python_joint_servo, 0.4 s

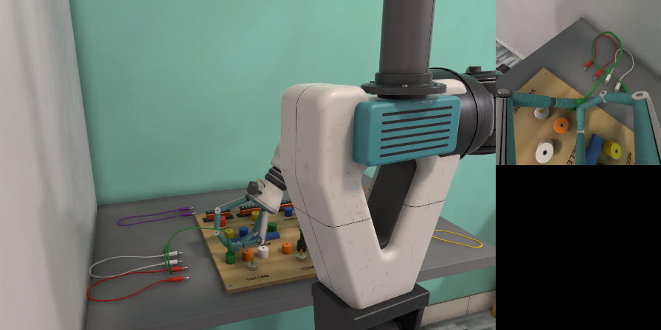R joints 82 49 -108 134 67 -37 89, 408 52 28, 0 64 -77, 100 -1 0, 5, tips 0 -11 164, 6 7 166, -3 7 166. Torso joints 336. Base. Camera -342 344 516, 86 -41 -31, -43 -90 -1
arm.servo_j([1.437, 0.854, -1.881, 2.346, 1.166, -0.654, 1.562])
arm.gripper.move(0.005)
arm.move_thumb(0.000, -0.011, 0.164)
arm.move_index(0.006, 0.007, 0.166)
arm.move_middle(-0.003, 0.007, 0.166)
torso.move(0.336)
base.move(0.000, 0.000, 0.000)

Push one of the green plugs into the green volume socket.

arm.servo_j([1.492, 0.772, -1.882, 2.357, 1.156, -0.818, 1.670])
arm.gripper.move(0.009)
arm.move_thumb(0.000, -0.013, 0.164)
arm.move_index(0.008, 0.008, 0.166)
arm.move_middle(-0.005, 0.008, 0.166)
